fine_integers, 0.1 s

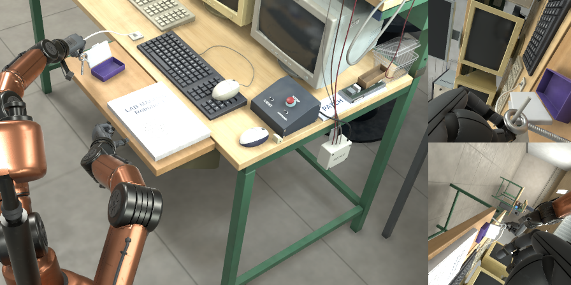R 397 343 107, 88 24 -42, -24 97 5, 35, tips 13 6 105, 13 72 105, 5 37 62, -8 34 55. L 490 739 93, 32 43 -84, -89 -18 -43, 0, tips 12 -34 105, 14 -42 105, 5 -38 53, -8 -36 47. Camera -230 -808 1399, 46 54 -71, 80 -59 8
39689,34271,10700,-2160,19952,2026,3528,1252,636,10487,1273,7190,10549,549,3657,6227,-839,3377,5536,48980,73909,9273,-20628,15412,61,0,1228,-3369,10474,1405,-4242,10530,538,-3771,5281,-826,-3598,4694

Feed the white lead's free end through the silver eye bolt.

39674,34261,10711,-2164,19947,2019,3526,1259,617,10486,1276,7208,10549,470,3659,6276,-843,3414,5482,48936,73922,9253,-20628,15407,66,0,1446,-4973,9862,1720,-2645,9833,539,-3749,5303,-821,-3523,4761
